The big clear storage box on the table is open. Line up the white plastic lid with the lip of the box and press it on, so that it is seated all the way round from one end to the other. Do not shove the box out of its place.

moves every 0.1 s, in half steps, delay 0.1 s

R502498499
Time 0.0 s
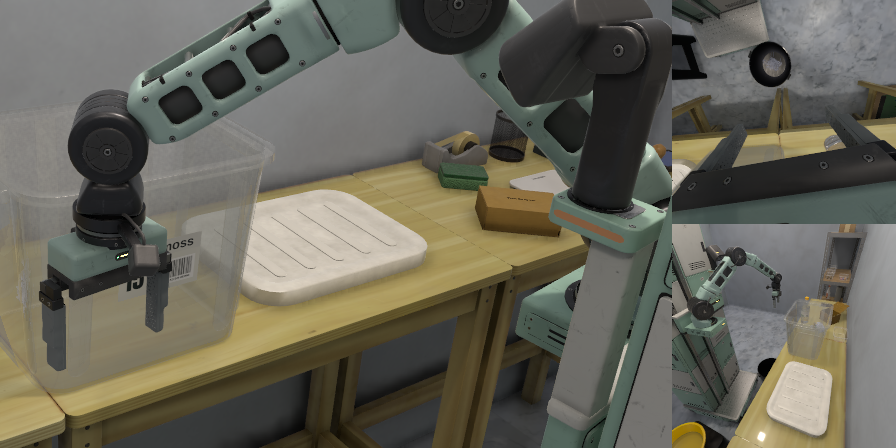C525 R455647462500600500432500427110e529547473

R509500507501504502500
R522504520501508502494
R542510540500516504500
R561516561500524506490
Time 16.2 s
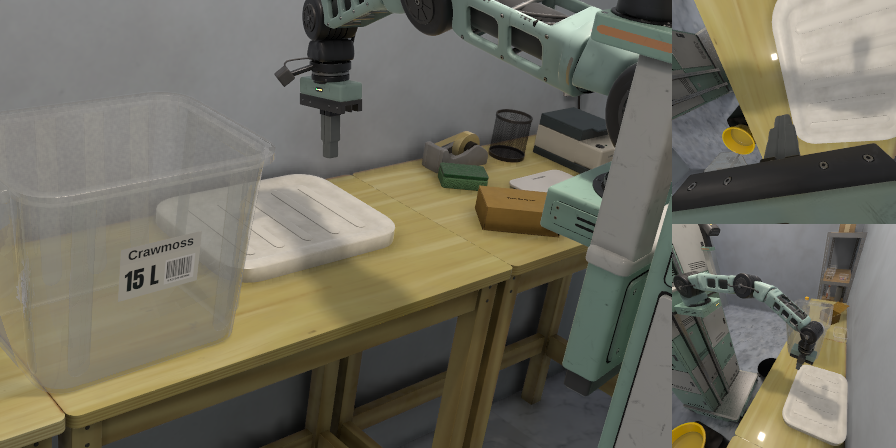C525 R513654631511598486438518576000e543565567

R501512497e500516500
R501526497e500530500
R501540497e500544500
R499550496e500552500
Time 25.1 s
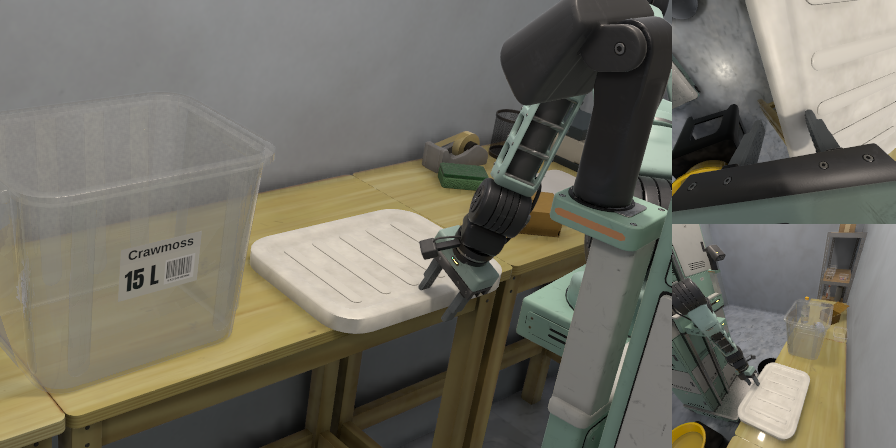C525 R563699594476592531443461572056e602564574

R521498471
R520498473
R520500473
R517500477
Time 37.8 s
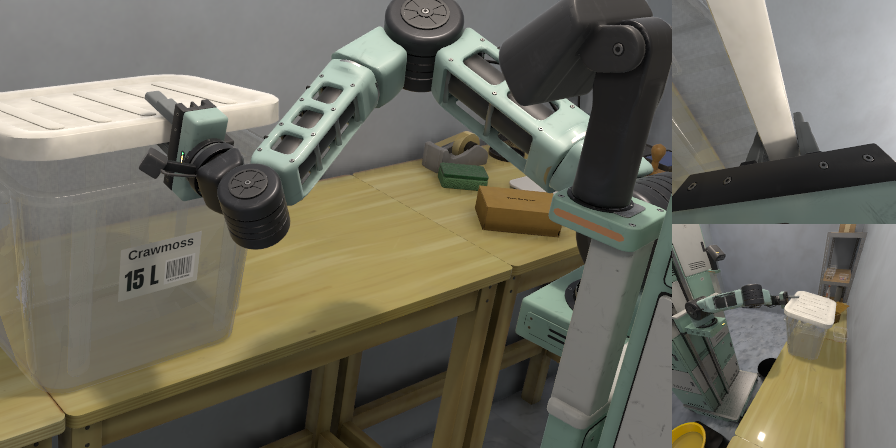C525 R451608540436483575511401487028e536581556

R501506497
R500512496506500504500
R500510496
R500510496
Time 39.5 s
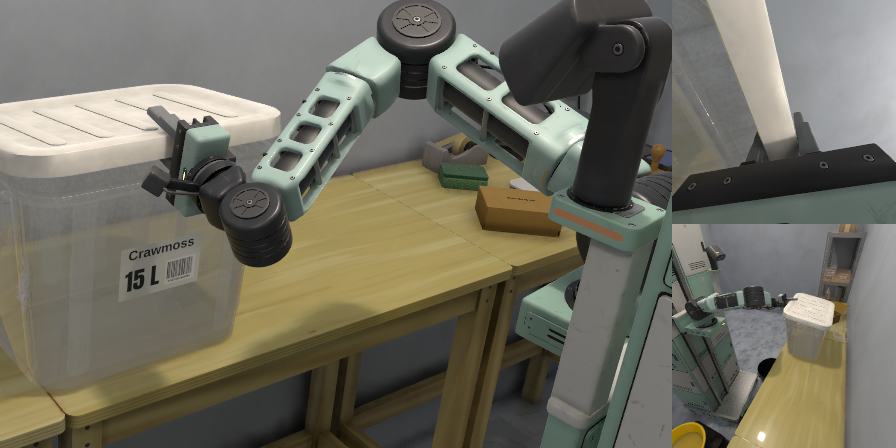C525 R452612538436482574512402486028e534583555

hold
hold
hold
R503502497497500497500
R506504493493500494500
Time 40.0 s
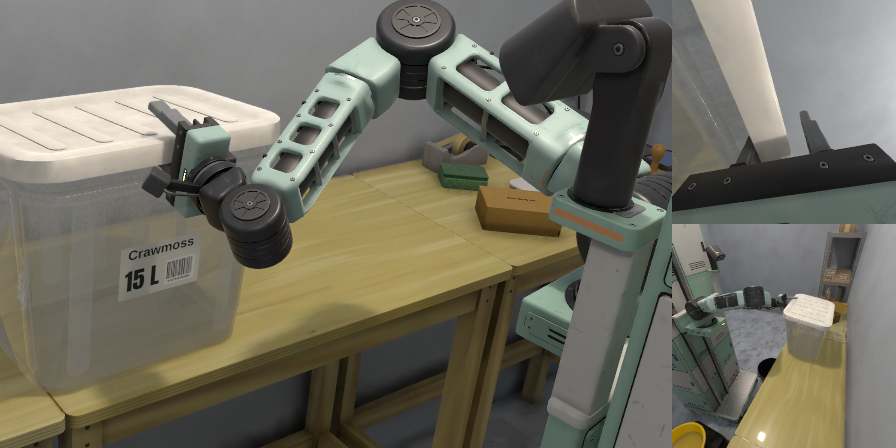C525 R452612538436481574512402486044e534583555

R507506491490500491500e505508509
R508506488488500490500
R510508488485500488500
R512506485484500487500
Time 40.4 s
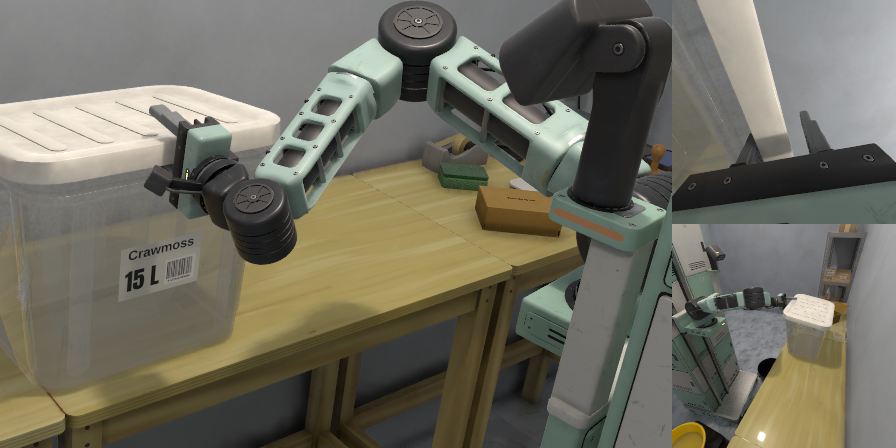C525 R453614537435488575507401491044e534584556

R513506484486500486500
R513504484487500488500
R513504484487500488500e504492500
R513502483487500488500e504486499
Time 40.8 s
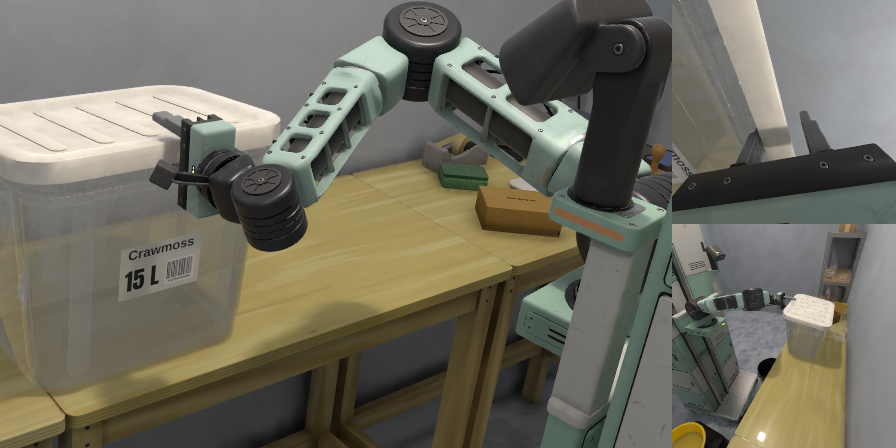C525 R455615535435501576499400500044e535584557

R515502482488500490500e502482495
R515502484490500491500e501480491
R513502484492500495500e500478489
R512500485493500494500e500476489
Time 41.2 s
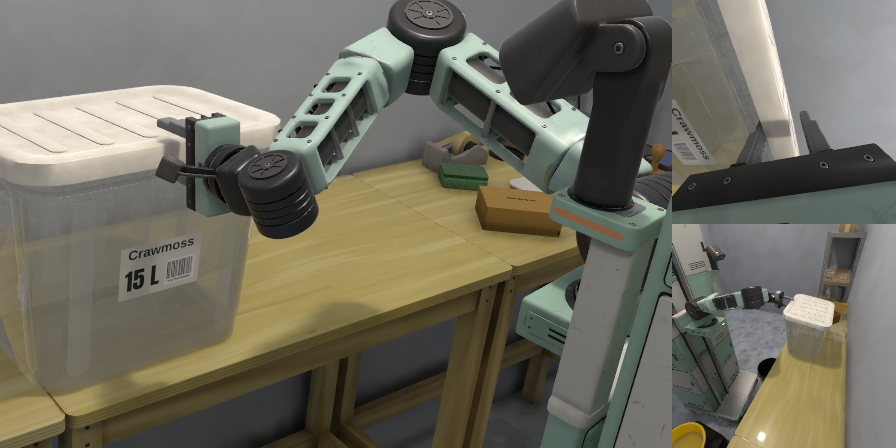C525 R457616532435512575492401509044e536582557

R512500485494500496500e500478489
R512498487496502495500e500478489
Re499486492
hold
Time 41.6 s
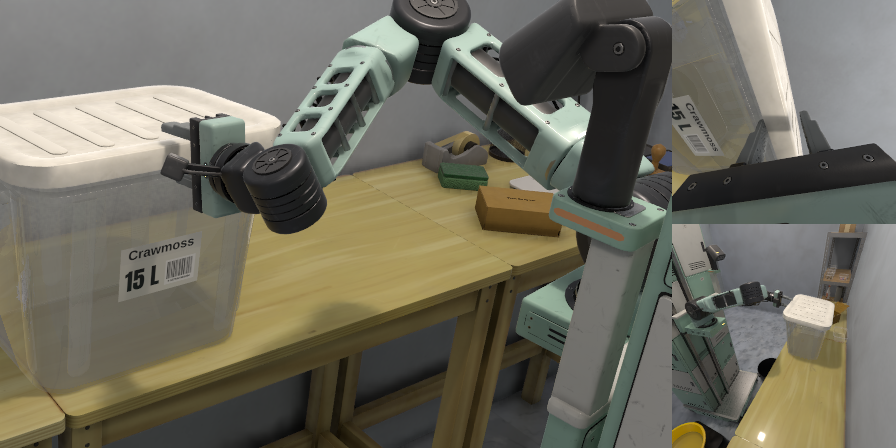C525 R459617530436517575489401513044e536577555

R501498497500500500500
hold
hold
R504496494497500499500e504488499
R508498493497500497500e504482494
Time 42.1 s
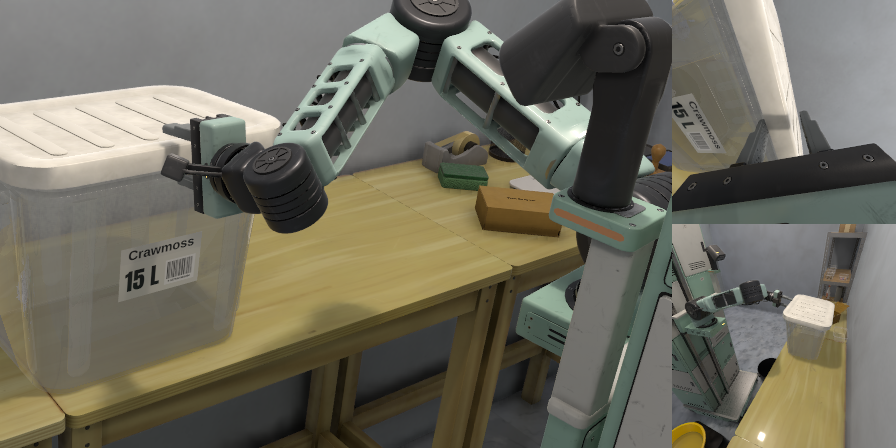C525 R460617529436518575488402513044e536577555

R507498491497500497500e503478490
R505504492e500480489
R504504494499500498500e500480487
R505508496e498484488
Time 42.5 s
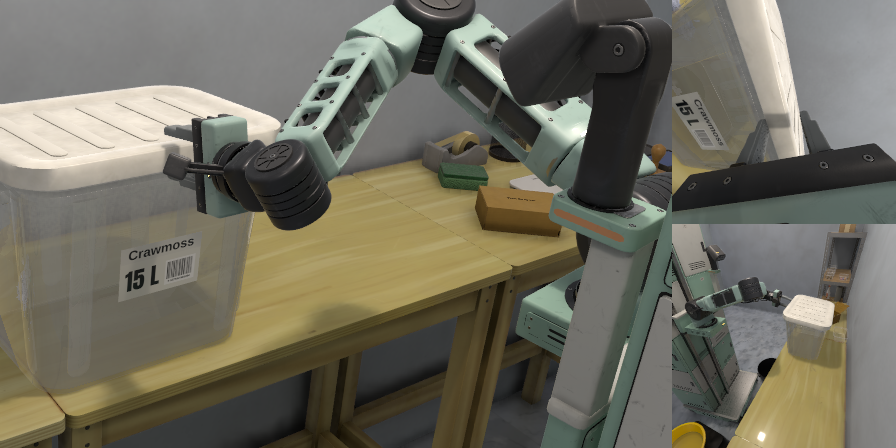C525 R460618528436520574487402515044e536572552

R503508497e498484490
R503508497e498484488
R502508495e497484486
R503508497e498486488
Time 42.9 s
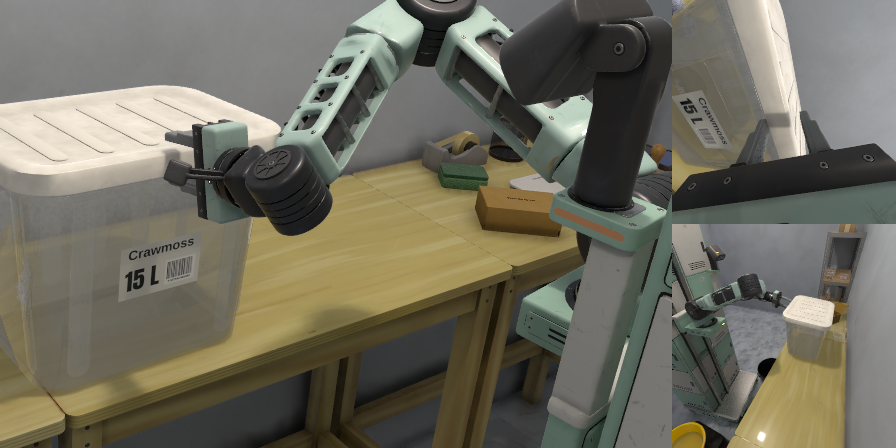C525 R461619528436521574486402515044e536570551

Re499490492
hold
hold
hold
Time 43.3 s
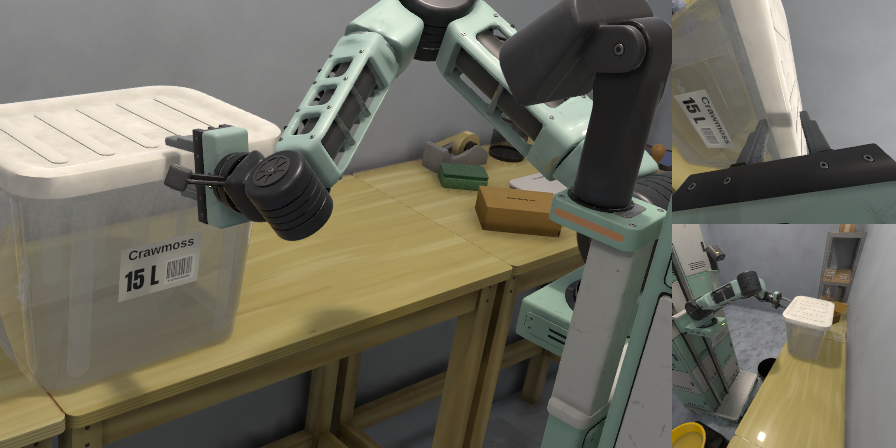C525 R461620528436521574486402515044e536568549

hold
R512496485497500497500e502480489
R521490475492500495500e508458476
R519476476483500487500e530428472
R509464490475500477500e551426488
R502456499469500473500
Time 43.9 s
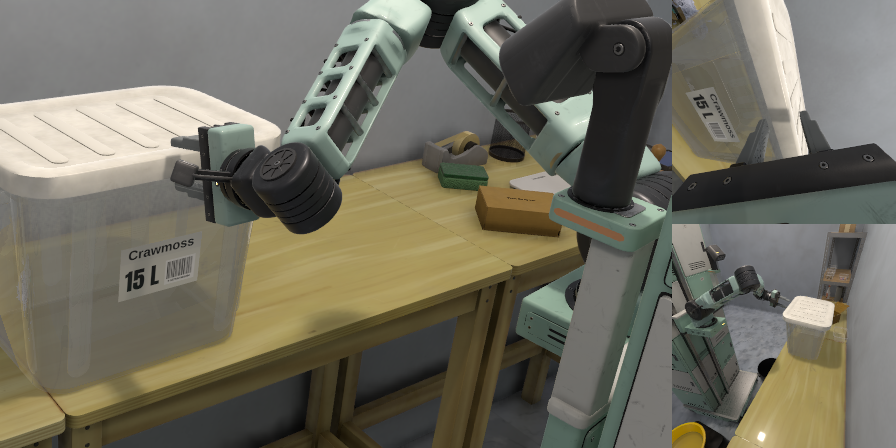C525 R463619525437527573482404520044e538561546

R499456503466500472500
R493460505466500472500
R489466510466500472492
R482478520467500474500
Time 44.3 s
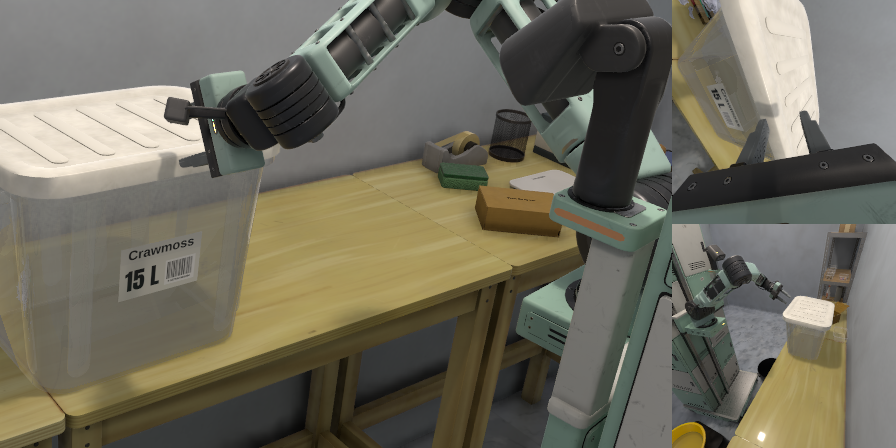C525 R463611525445553565466415540044e548552548

R474488529467498474484e509526531
R465498538466498472500e497538531
R460504542467498474476e486544526
R457506546465500475500e477546519
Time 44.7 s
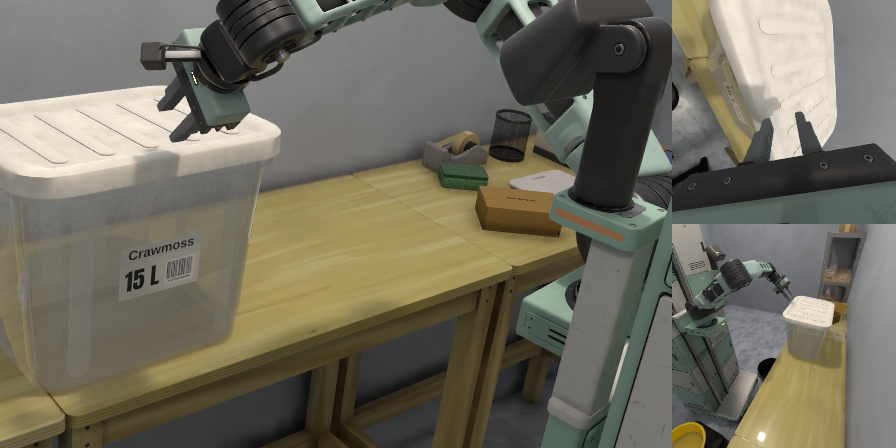C525 R457609532458577548450436558020e550558554

R458506543465500475493e467548510
R458506543467498474500
R458504543467498474494
R459504545467498474500
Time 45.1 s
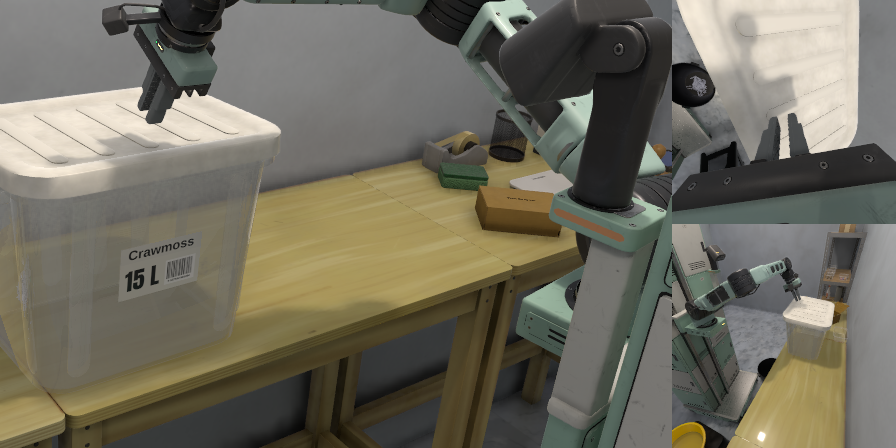C525 R450610540470591530442458569013e545565556

R459504545468500476495
R457512546473500480500
R456518548479500484500
R463522544488500490500
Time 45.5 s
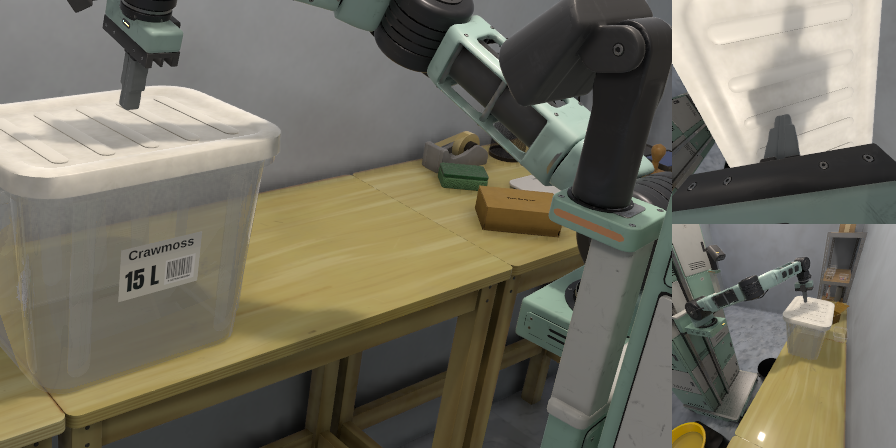C525 R441612550487599508436486575000e529576546

R472522534
R482516521
hold
R499498503
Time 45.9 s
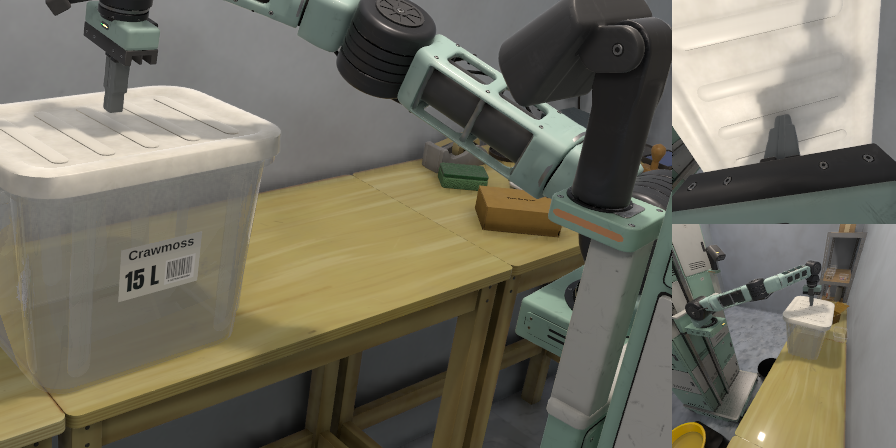C525 R436616556491600503435491576000e522580539

hold
hold
R502508499
R502520499
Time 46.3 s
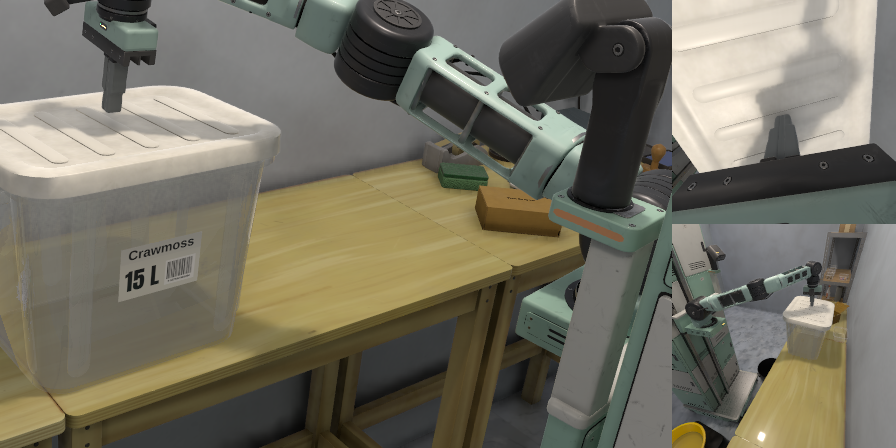C525 R435616556491599504435491576000e522580539

R502528499
R501528497
R501524497
R501524497
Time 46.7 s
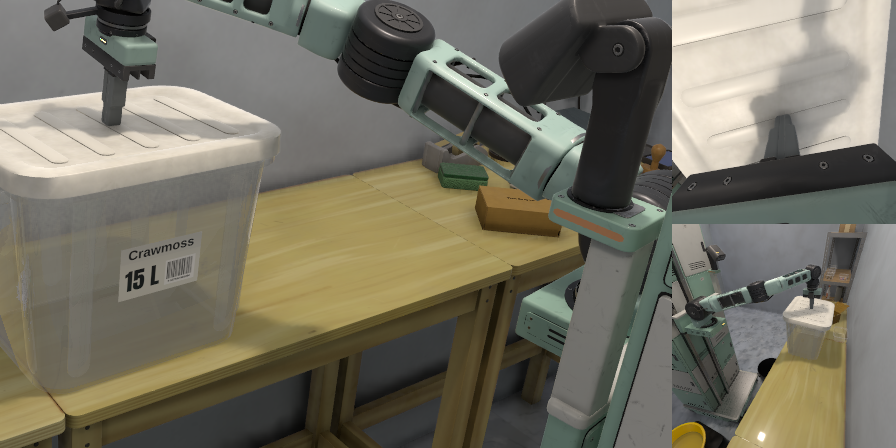C525 R435622556491599504435491576000e523582542

R502526499
R502534499
R500536500
R500538500
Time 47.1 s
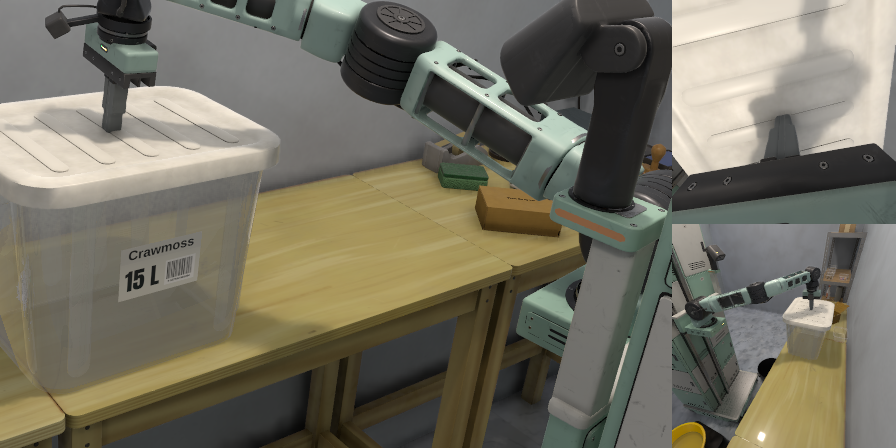C525 R436624556490599504435491576000e524583544

R500540500
R500548500
R500554500
R500562500
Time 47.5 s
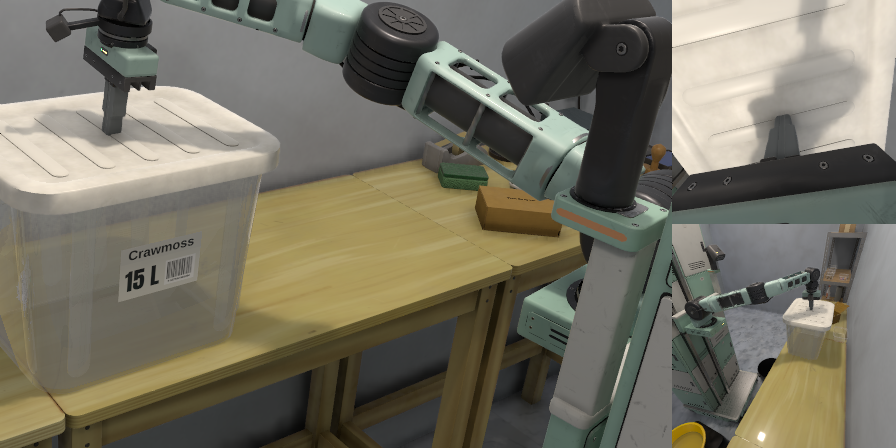C525 R436624556489599505436489576000e525583545

hold
hold
R498502501500500500510
R498502501500500500505
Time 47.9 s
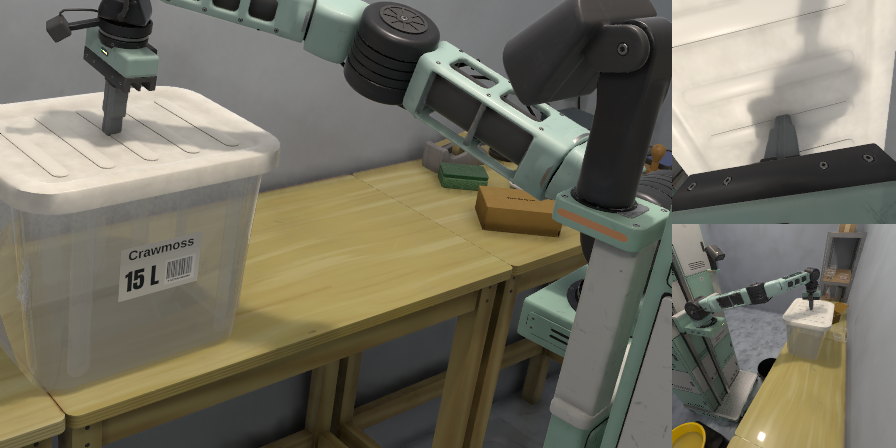C525 R436624556489599505436489576000e525583545

hold
hold
hold
R501502497
